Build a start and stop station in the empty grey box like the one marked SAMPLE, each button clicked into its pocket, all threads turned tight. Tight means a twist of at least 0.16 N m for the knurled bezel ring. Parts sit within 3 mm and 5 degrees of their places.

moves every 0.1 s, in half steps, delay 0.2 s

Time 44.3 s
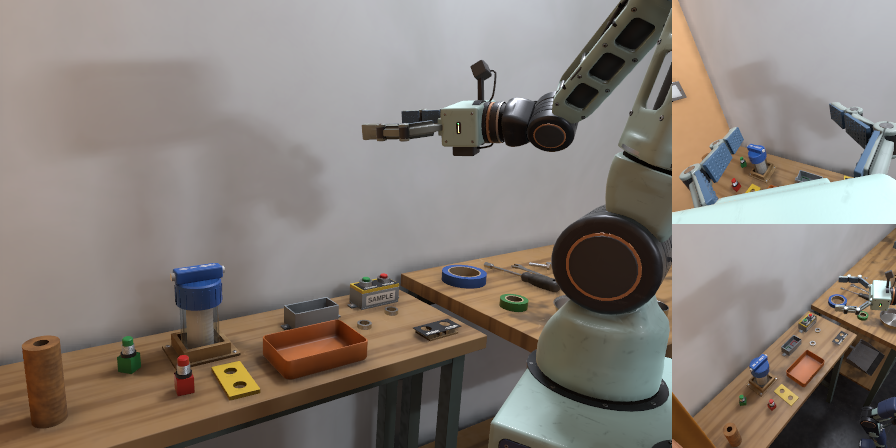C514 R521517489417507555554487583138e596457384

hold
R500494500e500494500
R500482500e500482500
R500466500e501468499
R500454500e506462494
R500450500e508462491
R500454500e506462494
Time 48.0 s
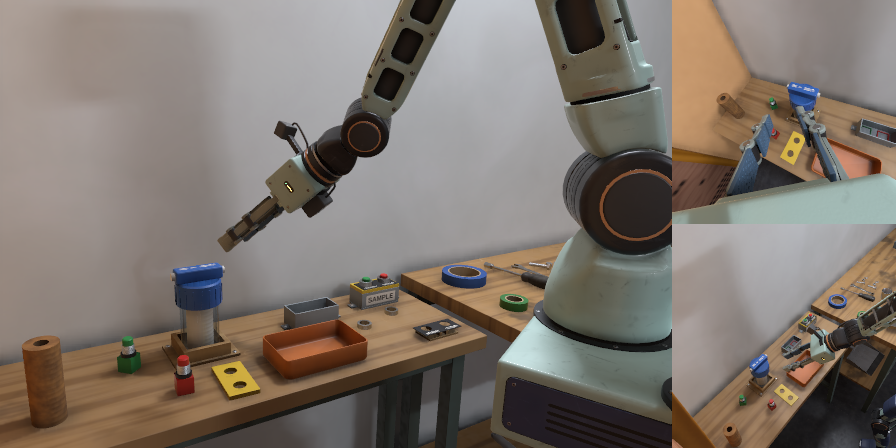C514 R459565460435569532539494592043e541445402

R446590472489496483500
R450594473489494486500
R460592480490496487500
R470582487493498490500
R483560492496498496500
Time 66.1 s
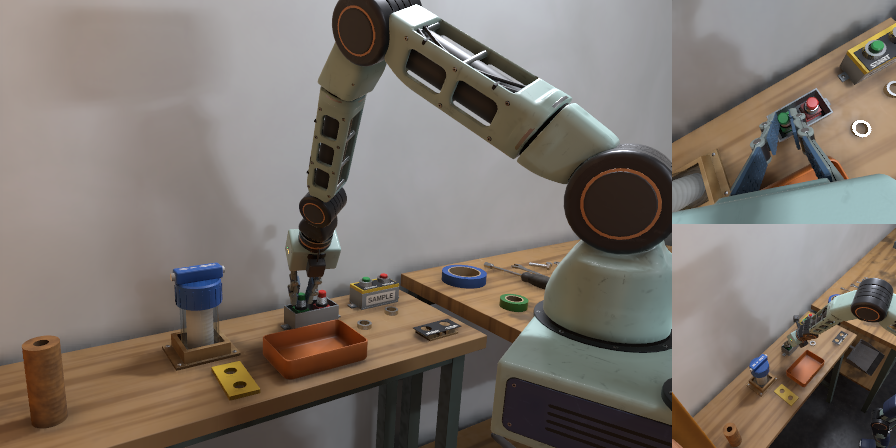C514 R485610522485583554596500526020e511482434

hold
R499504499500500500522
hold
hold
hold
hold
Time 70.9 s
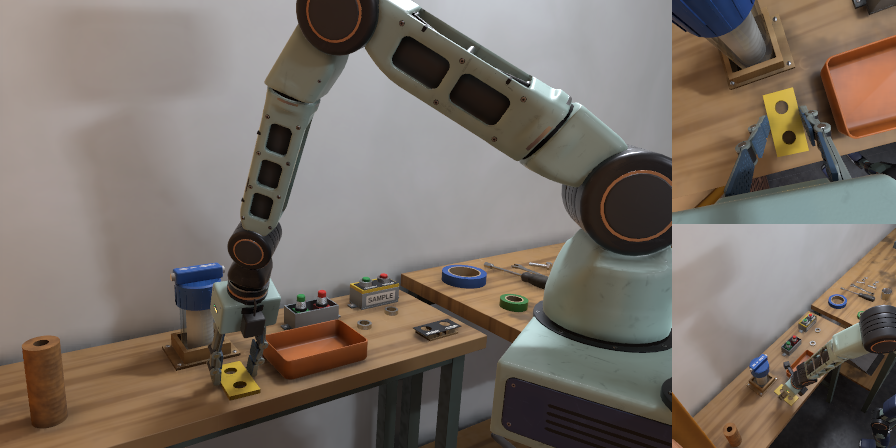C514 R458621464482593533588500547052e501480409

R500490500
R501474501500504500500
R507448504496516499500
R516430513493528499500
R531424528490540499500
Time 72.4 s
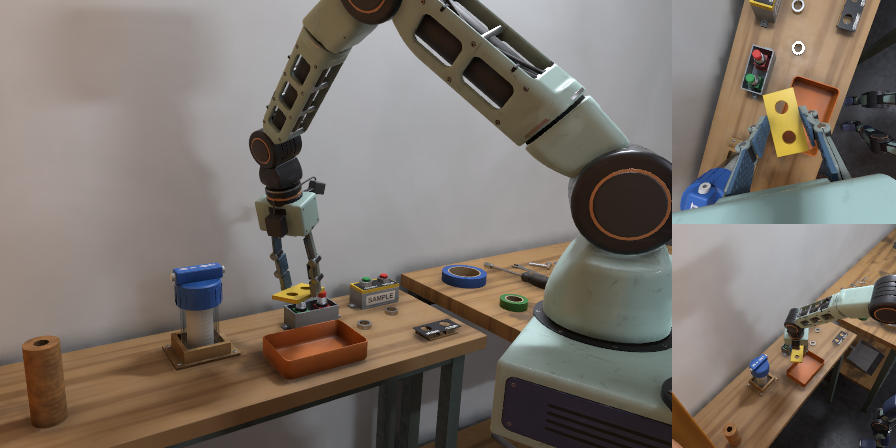C514 R487592502519595523580498441052e511473423

R512518599508548494500e476592564
R509528590510540496500
R503536574508532497500
R500534545507518499500
R499528521
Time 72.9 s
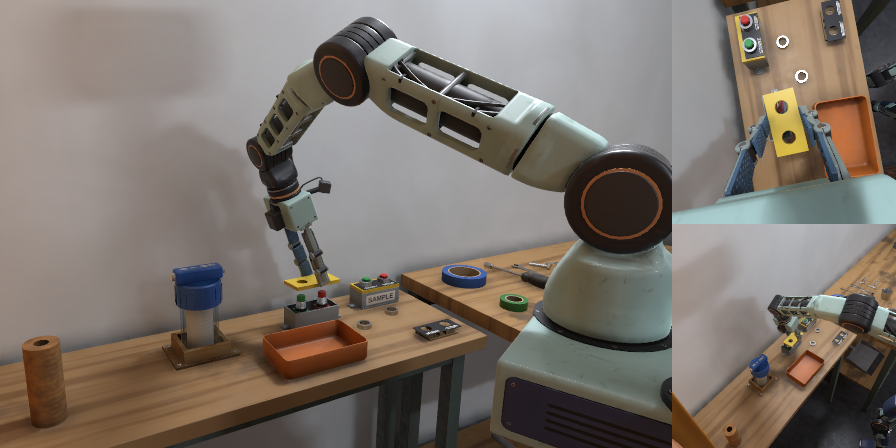C514 R490599526533593518552499414052e506498440

hold
R500502500
hold
hold
hold
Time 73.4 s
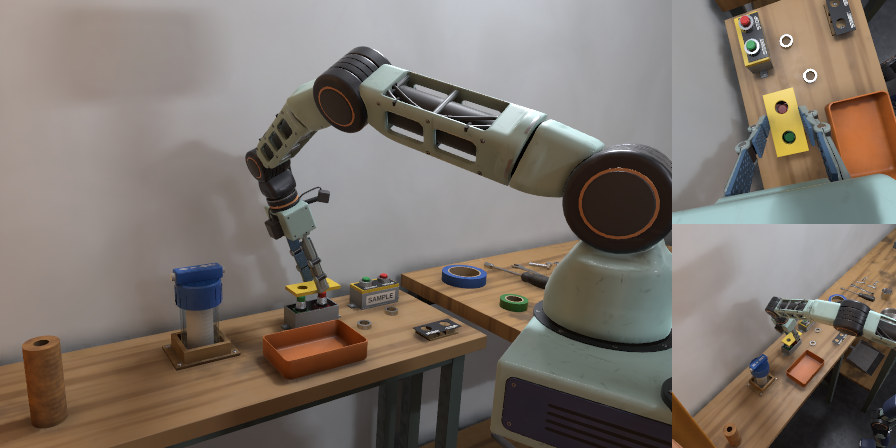C514 R490602527533592519551500414052e506502442

R497508500499498501500
R494514500
R497520500
R499522499
R500524500
R500524500
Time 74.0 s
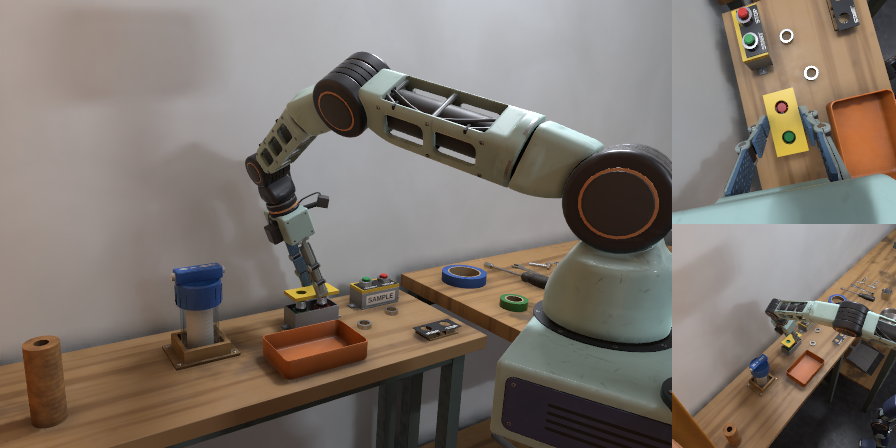C514 R490606527532593519552500415052e505505443

R500522500
R500516500
R500508500
hold
R500500500
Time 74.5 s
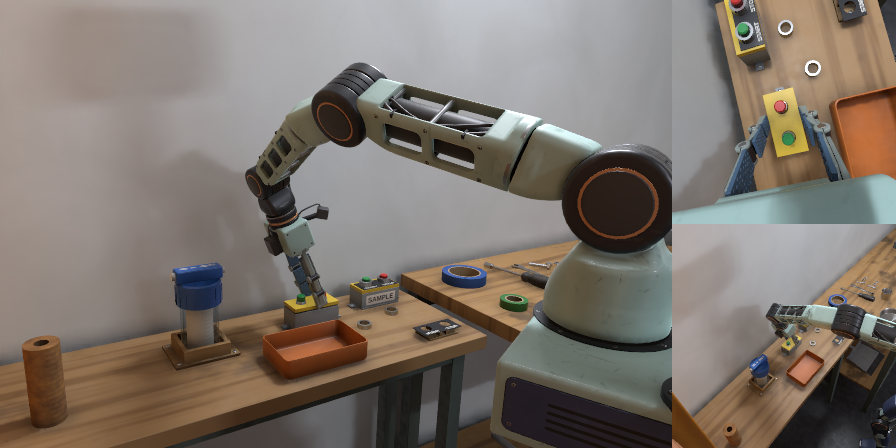C514 R490611527532593519552500415052e505508444

hold
R500500500500500500517
hold
hold
hold
R500498500
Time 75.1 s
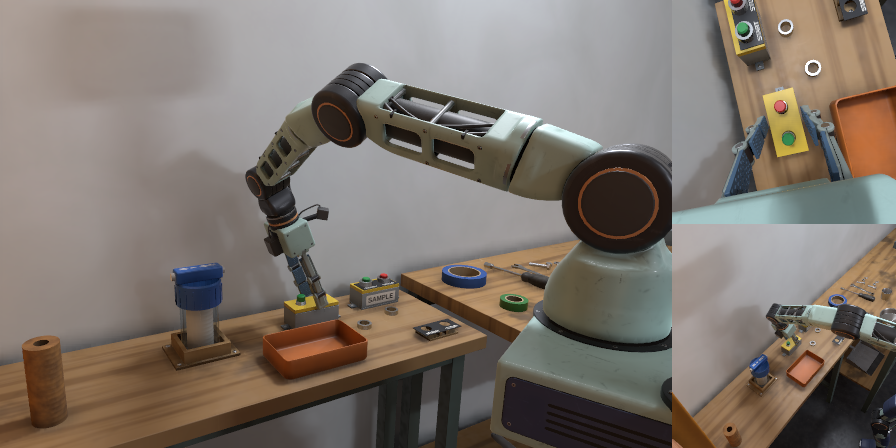C514 R490611527532593519552500415070e505508444

R500486500
R501474501
R506464500499496501500
R516460498499488501540
R544466493497472506540
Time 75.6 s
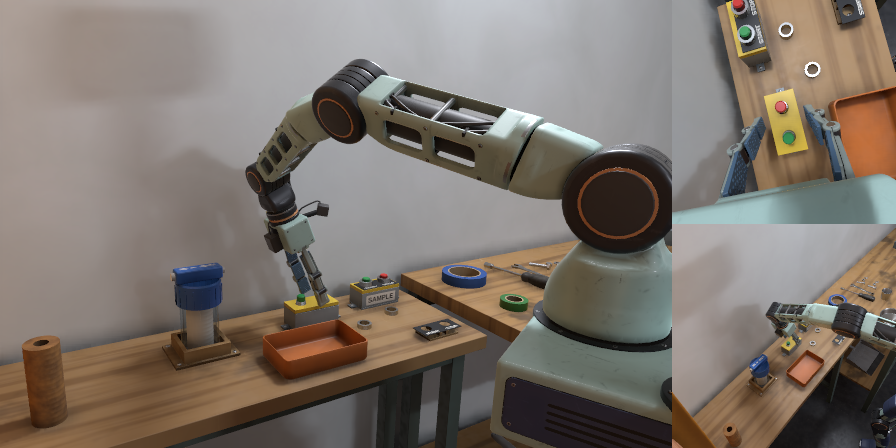C514 R490607527532593519552500415070e506504443

R572474487496456507540
R595482484497442509535e561386487
R606490484499430507500
R609496481503426506500
R603500481506426506500
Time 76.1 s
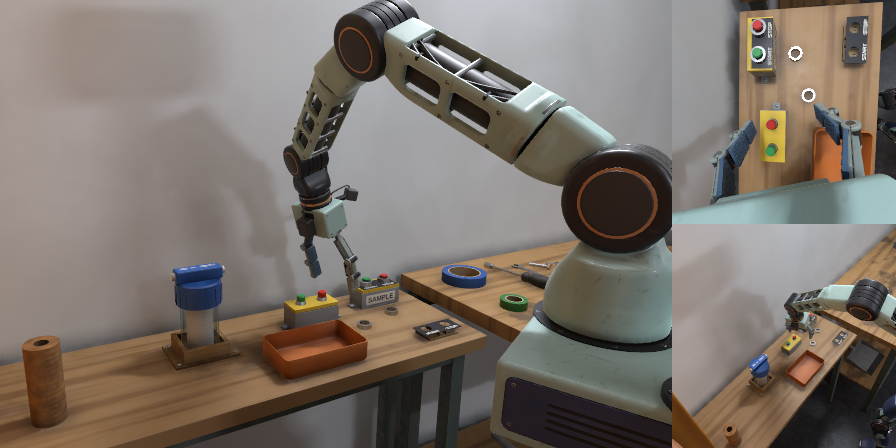C514 R510600524514595528585503448116e520476440

R593504482509432503500
R585506485510440501500
R578508487511444500500
R585512488516444498500
R589516487520444500500e635500532
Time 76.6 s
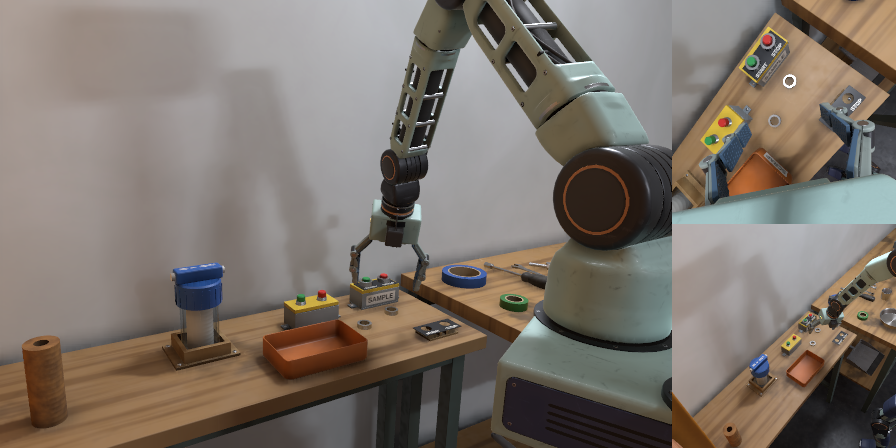C514 R535601519491592538599507508116e554461448

R589526487520446500500e612514532
R578536487517452500500e568526531
R549538487511470500500e523528528
R525532491e492524523
R510518499e485512513
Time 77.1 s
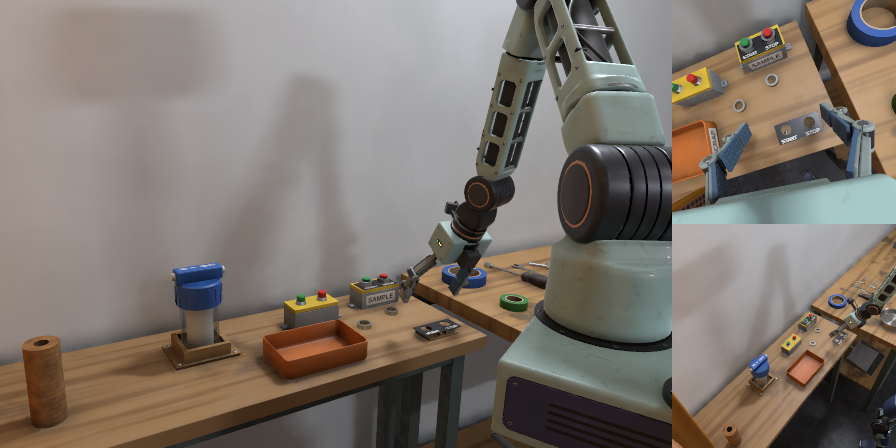C514 R556608516472585545586501551116e576465456

Re490504504
hold
hold
hold
R501512501
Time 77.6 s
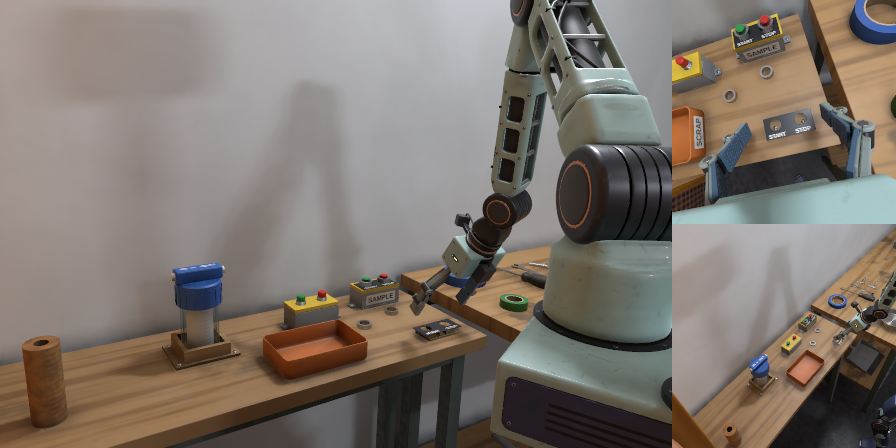C514 R557610516473585545586500551116e574467458

R501524501e479520516
R501534501e465530521
R500536503501500499500e461532523
R501532501e466530520
R501526501e473524516
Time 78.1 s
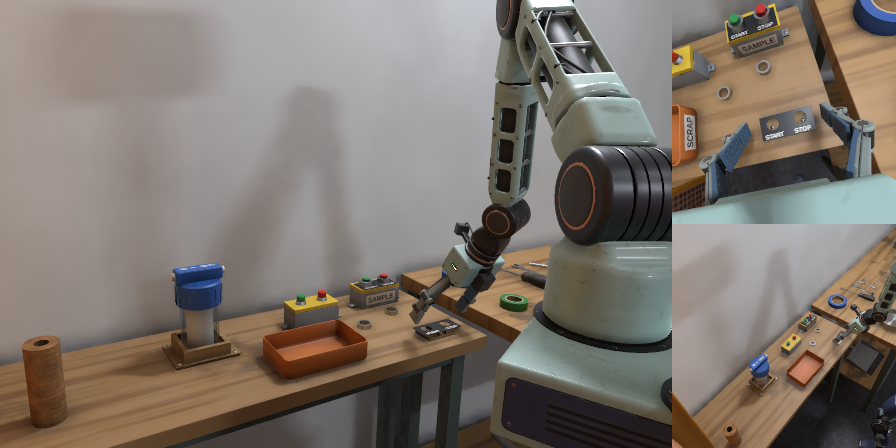C514 R558617516473585545586500551116e569473462

R500514500e486512509
Re494504503
hold
R500500500500500500473
hold
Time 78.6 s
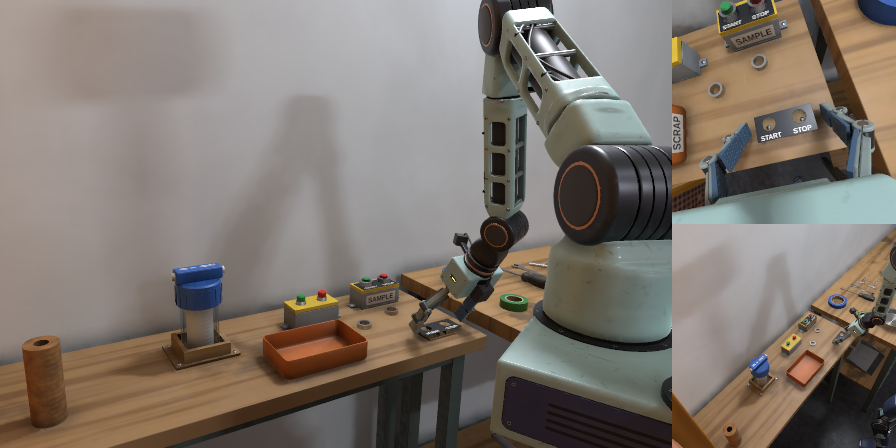C514 R558621516473585546586500551116e565476465

hold
hold
hold
hold
hold
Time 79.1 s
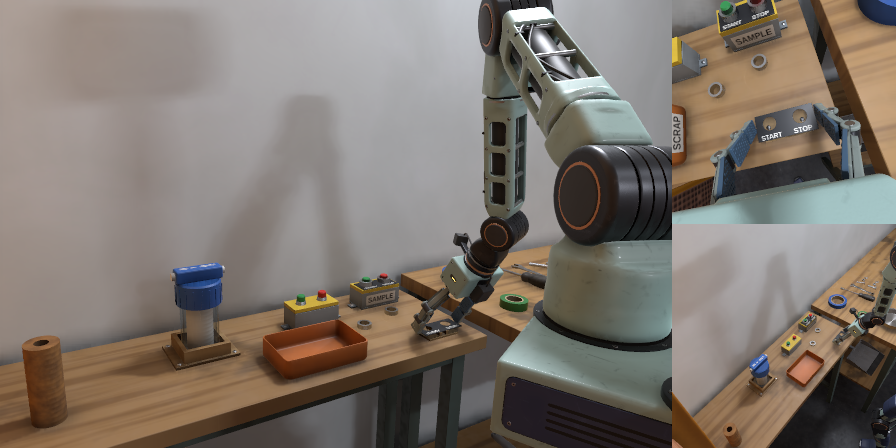C514 R558621516473585546586500551099e565476465

hold
R500488500
R497474500e490478482
R486454500e481462468
R470440504e486450458
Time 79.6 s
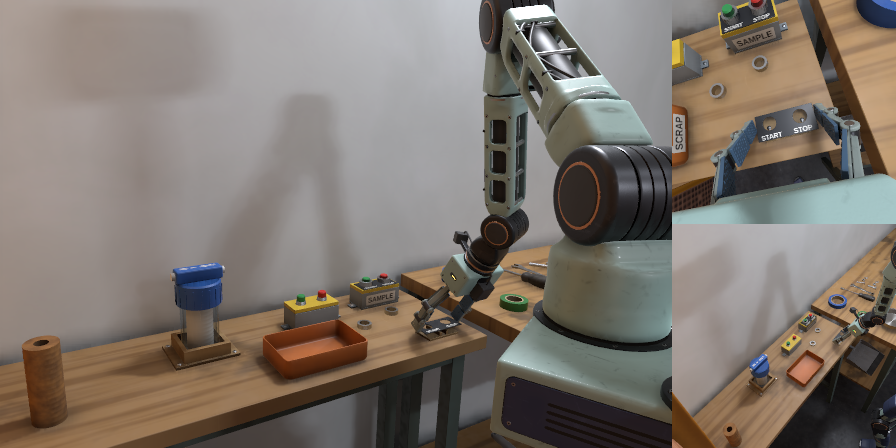C514 R557617516473585546586500551099e565474463

R445440507
R421448512
R410462512
R402470513500498500500
R402478513
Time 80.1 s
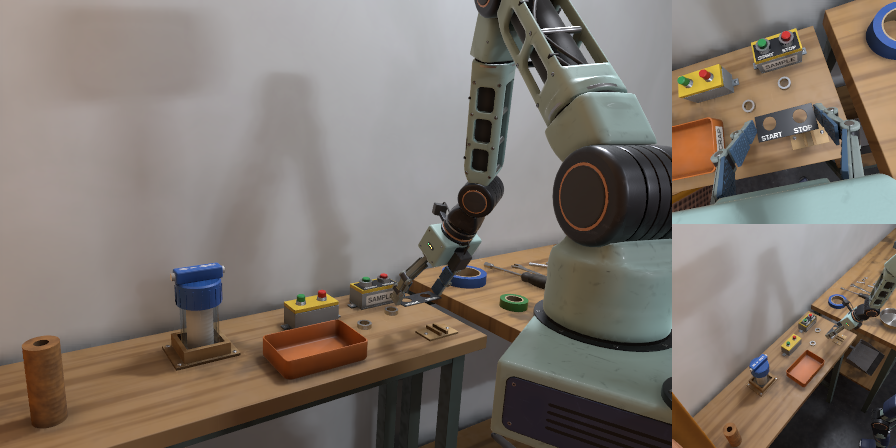C514 R541603518473585546586500551099e558463452

R400484513
R401492512
R398496512
R398500515
R401504515
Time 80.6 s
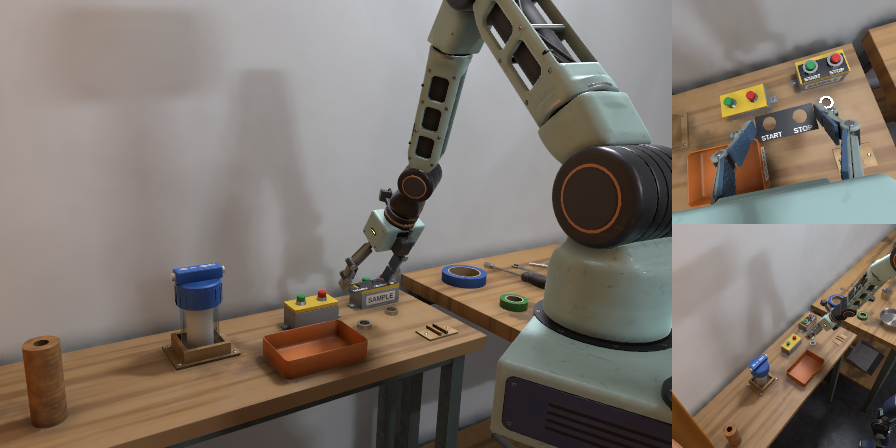C514 R514600522473585545586500552099e546464448

R410510512
R424514509
R449516506
R472518503
R490510501
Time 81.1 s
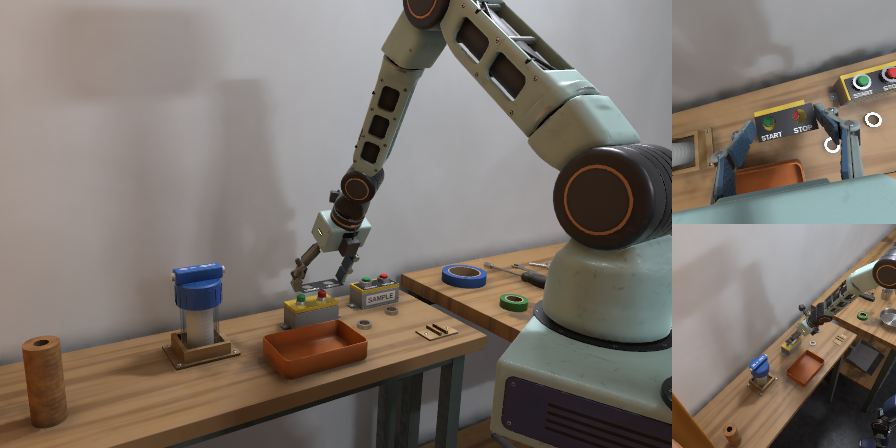C514 R492603525473585545586499552099e534471448

hold
hold
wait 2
R503508503
R504516504499500501500
R503522503
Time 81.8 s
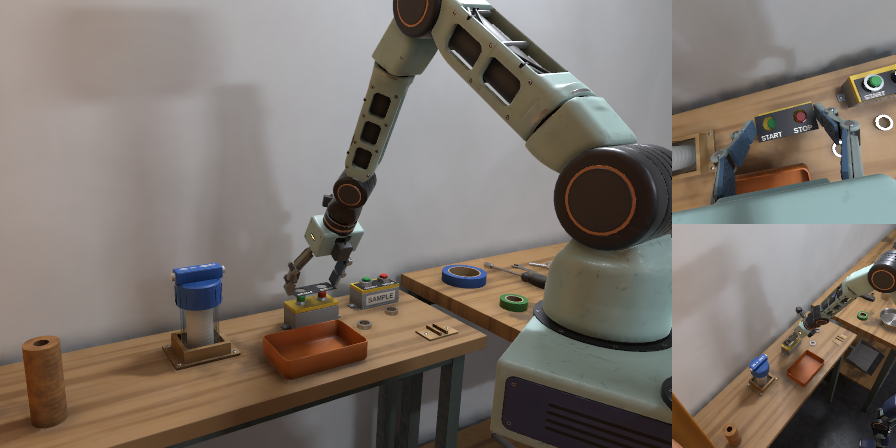C514 R490604525473585546586500552099e532473449

R500524500
R499522499
R500520500
R500510500
R500502500
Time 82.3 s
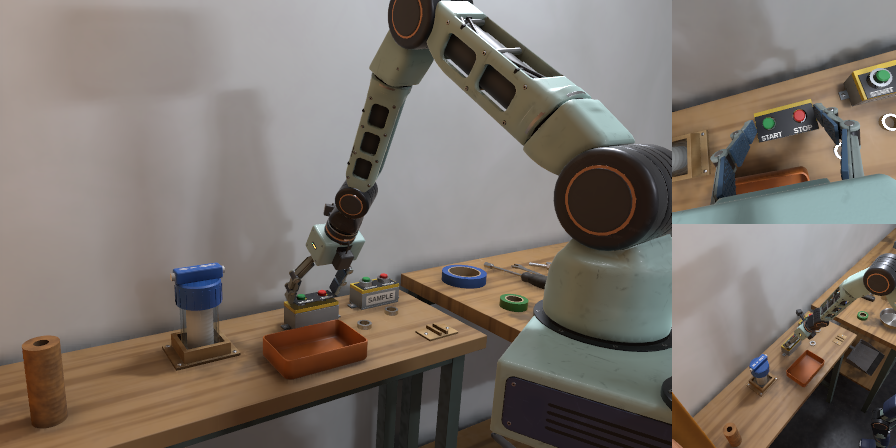C514 R491611526472585545586501552099e530477451

hold
hold
R500502500500500500517
hold
hold
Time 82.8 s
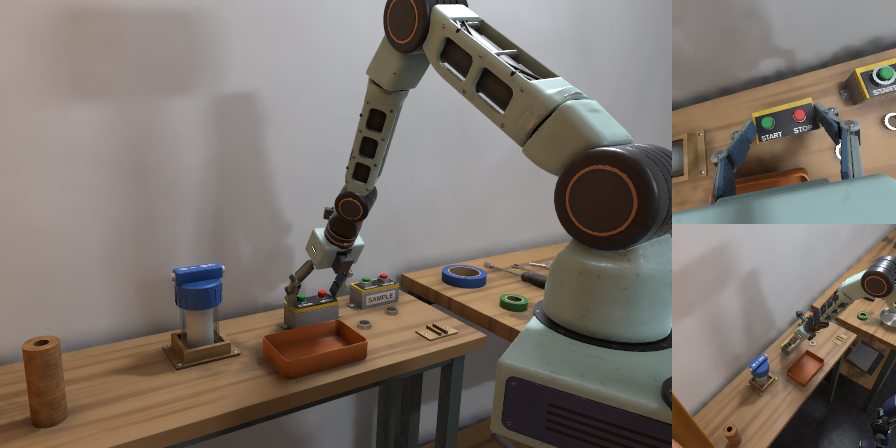C514 R491611526472585545586500552099e529478450

hold
hold
hold
R500492500
R500480500
R504462499496502499500
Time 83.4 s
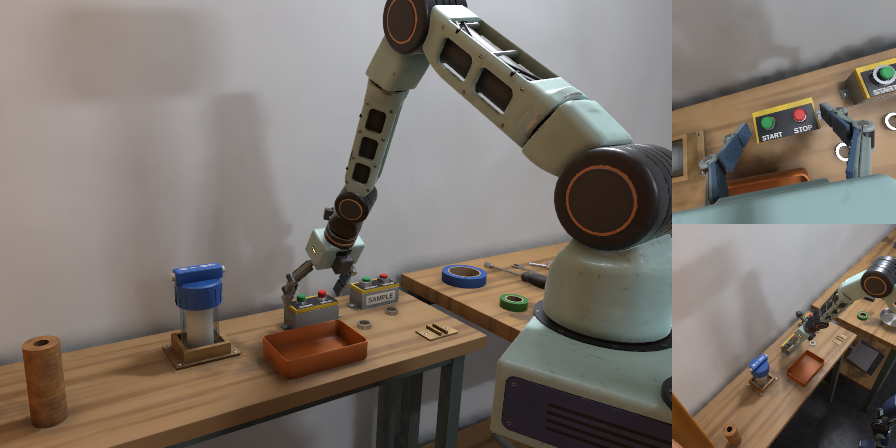C514 R491611526472585545586500552116e530477450

R510438499487506496500
R525424500479510493460e619458530
R548422500473512490460e622468528
R566446493469512489460
R579478491467514487460
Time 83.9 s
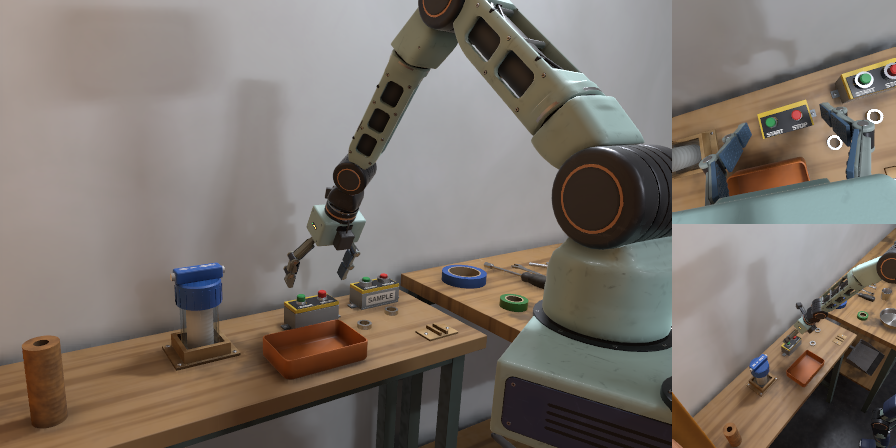C514 R495596525478590537589502546113e551468454

R582514491466514486460
R573548491467514487471
R558570493472514486500
R538580496474514486500
R520570497482510490500
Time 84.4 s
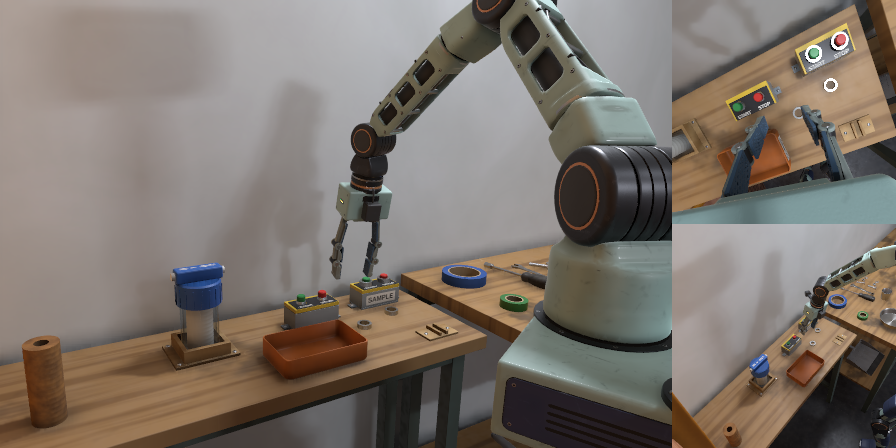C514 R515598523493599511594503533053e563475464

R507548499491504494500
R504526499497502497500
hold
hold
hold
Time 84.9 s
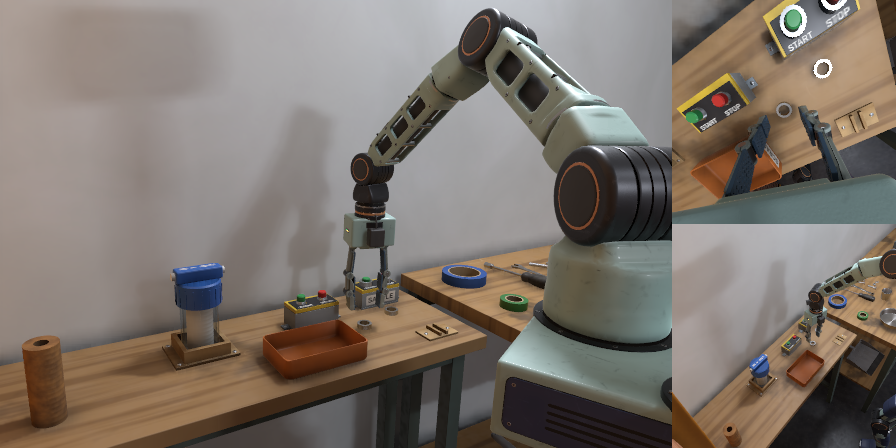C514 R519612522500600499596500527053e561485470

hold
hold
R500512500
R499524499
R497532500501500499500
R497534500
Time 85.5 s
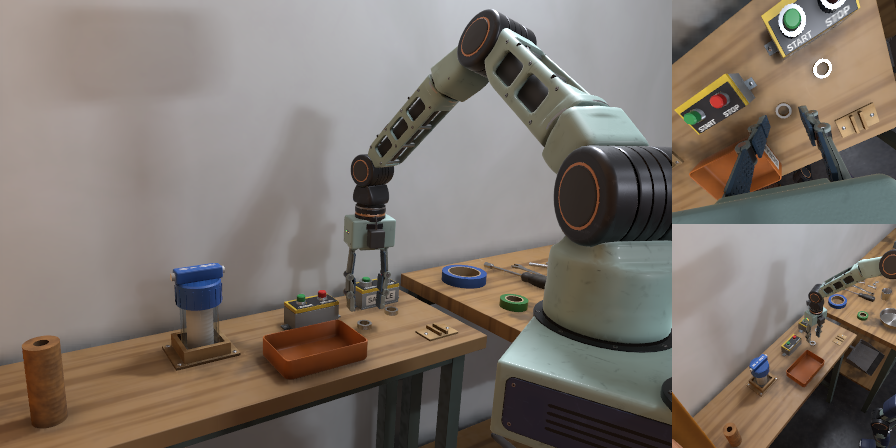C514 R519613522500600499596500527053e560487470

R499532499
R501524501
R501512501
R500504500
hold
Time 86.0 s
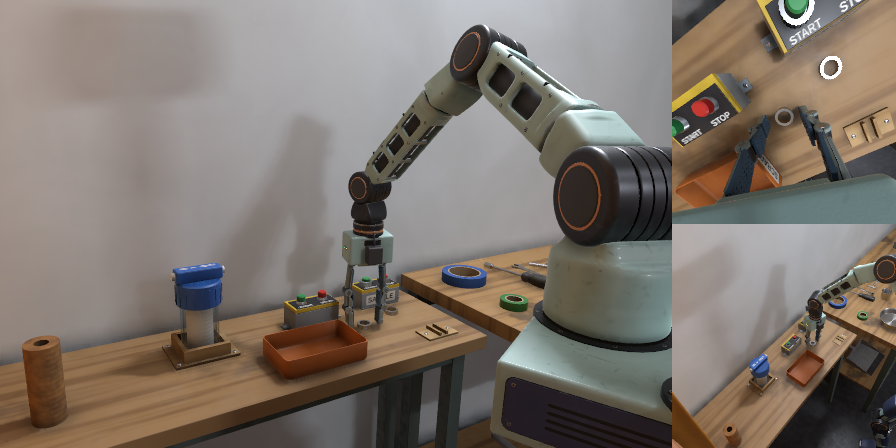C514 R519621522500600500596500527053e558491472

R500500500500500500468
hold
hold
hold
hold
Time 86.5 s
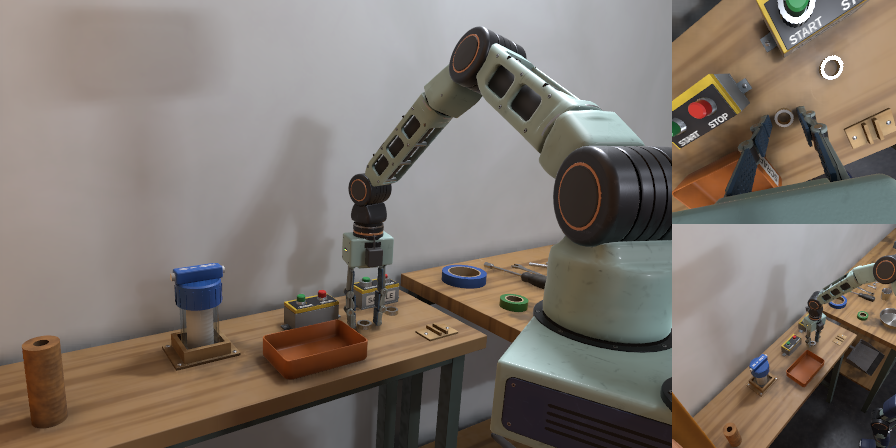C514 R519621522500600500596500527035e558491472

hold
hold
hold
R500490500
R500476500500498500500
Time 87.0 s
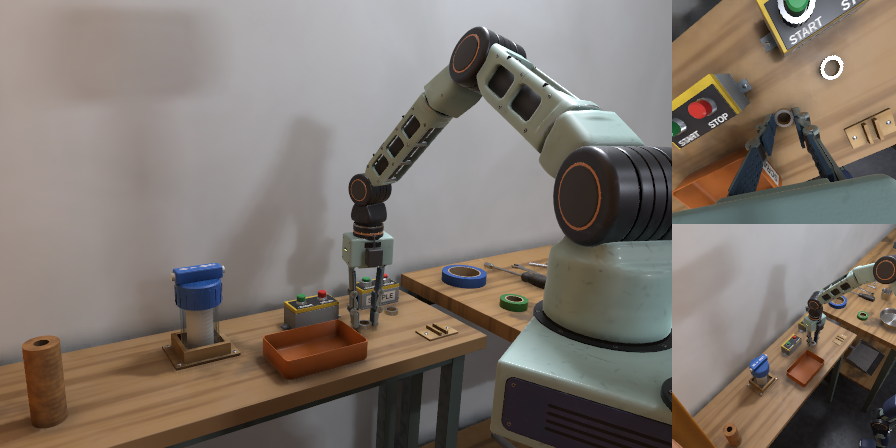C514 R519621522500600500596500527030e558491472

R497454500500494500500
R492436503500488500500
R475424509500482500500
R456424516500480500500
R436438522499478499500
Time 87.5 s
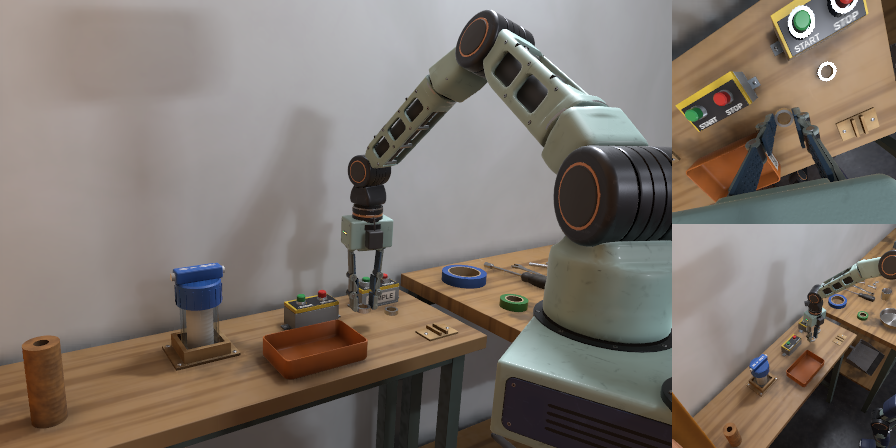C514 R515605523500600501593500537030e560484469

R424458526499478499500
R424488526500480500500
R436512522501484501500
R458520514
R480520506501496501500
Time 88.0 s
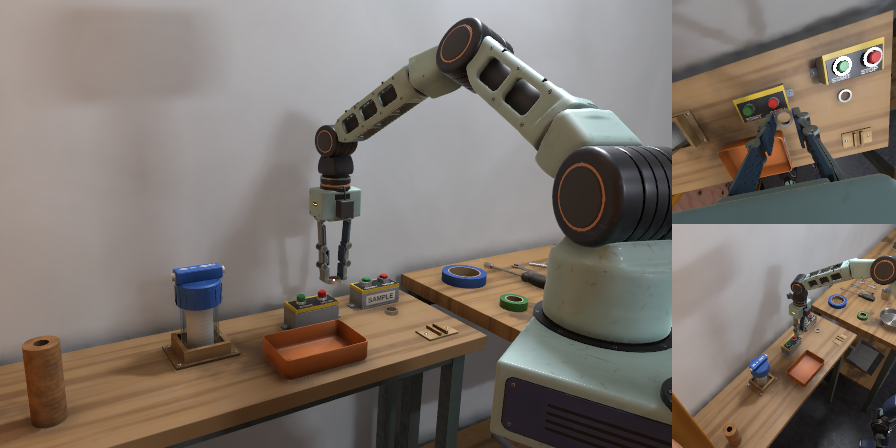C514 R498599529501600500585500552030e550492470

R496512501
hold
R500500500
hold
hold
hold
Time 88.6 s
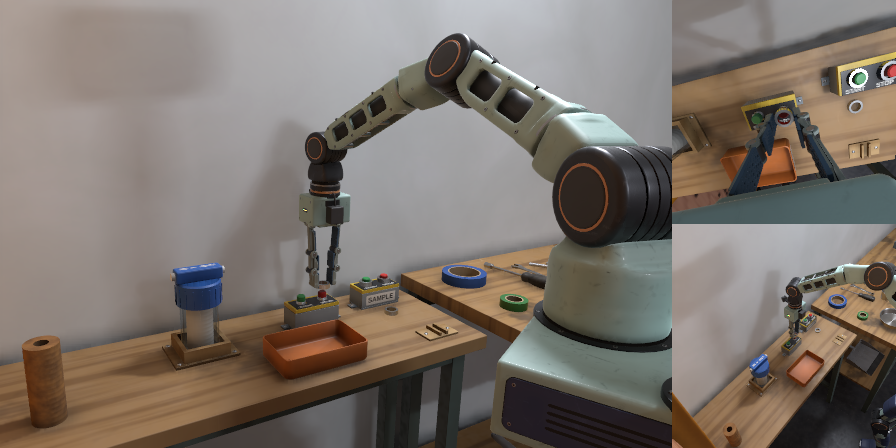C514 R495602530500600500584500554030e549494471

R500508500500502500500
R499518501499502499500
R499522501
R499522501
R500520500
R501518499
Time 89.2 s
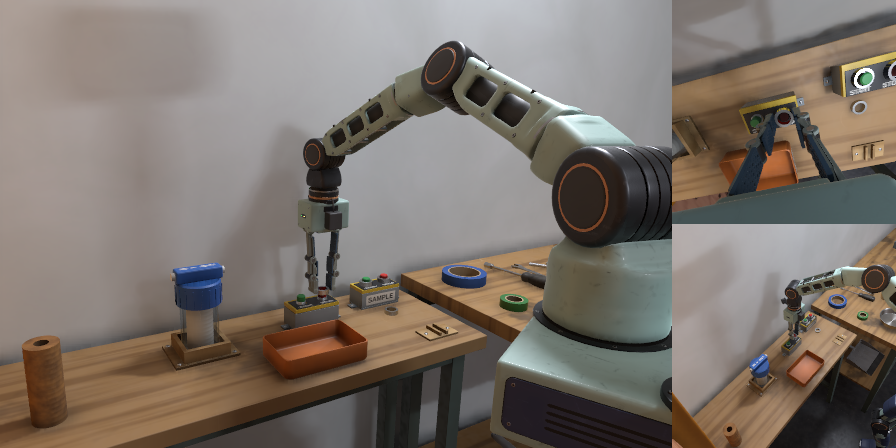C514 R495607530501600500585500553030e547498472

R500510500
hold
hold
R501510499500546500500
R501510499500592500500
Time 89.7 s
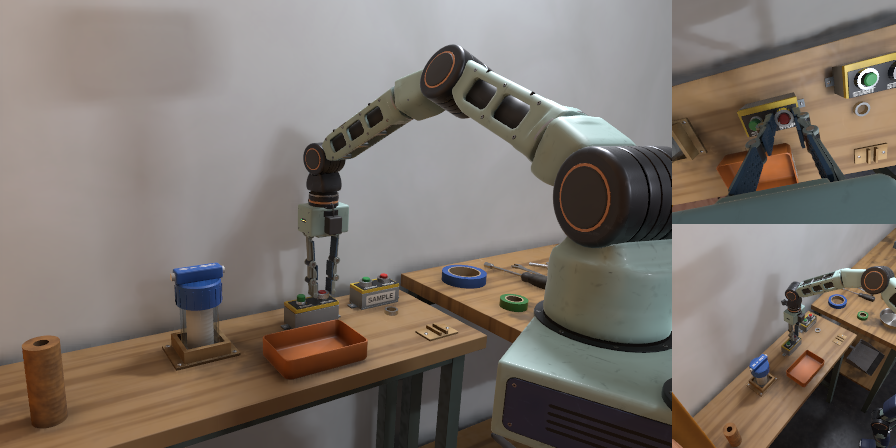C514 R495607530500600500585500553030e547499472

R501510499500610500500
R500510500499610499500
R500510500499608499500
R501510499500610500500
R501508499500610500500
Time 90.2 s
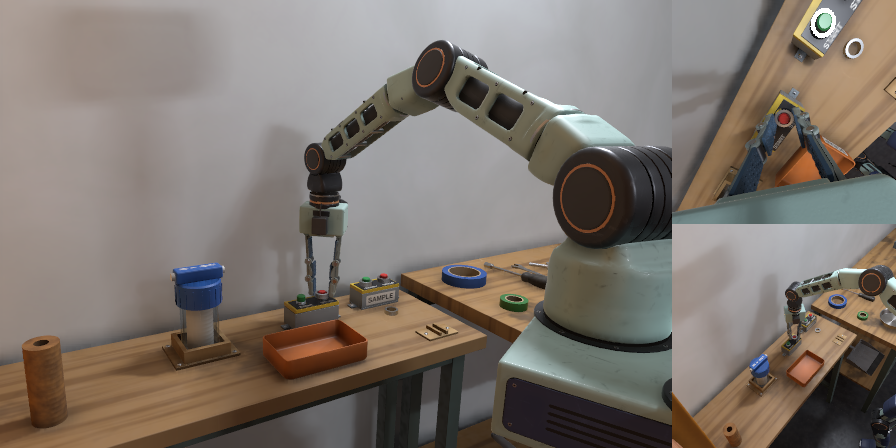C514 R495607530500600500588500453030e542497469

R500508500500612500500
R500508500499610499500
R500508500500610500500
R500508500500610500500
R500508500500612500500
